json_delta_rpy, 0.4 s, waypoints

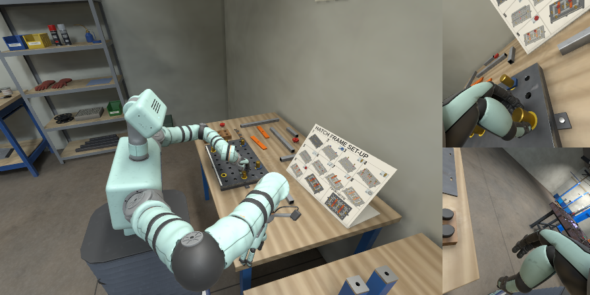R 361 -380 170, 0 0 -100, -82 -58 0, 45, tips 12 10 104, 18 68 105, 3 68 106. L 516 130 27, 2 -1 -100, -86 -50 -2, 20, tips 13 -21 105, 19 -54 106, 3 -53 105. Base. Camera 213 -698 762, 19 82 -54, 97 -25 -5

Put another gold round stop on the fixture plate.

{"right": {"position": {"x": -0.1, "y": 0.2, "z": 0.2}, "rotation": {"roll": -0.1, "pitch": 0.0, "yaw": 0.0}, "grip": 0.57, "thumb": {"thumb_x": 0.0, "thumb_y": -0.6, "thumb_z": 0.0}, "index": {"index_x": 0.0, "index_y": 0.1, "index_z": 0.0}, "middle": {"middle_x": 0.0, "middle_y": 0.6, "middle_z": 0.0}}, "left": {"position": {"x": -4.7, "y": 4.3, "z": 44.3}, "grip": 0.41, "thumb": {"thumb_x": -0.1, "thumb_y": 8.9, "thumb_z": 0.0}, "index": {"index_x": 0.0, "index_y": -10.5, "index_z": 0.0}, "middle": {"middle_x": 0.0, "middle_y": -9.7, "middle_z": -0.2}}, "base": {"forward": -0.1, "left": -0.2, "turn_left": 0.0}}
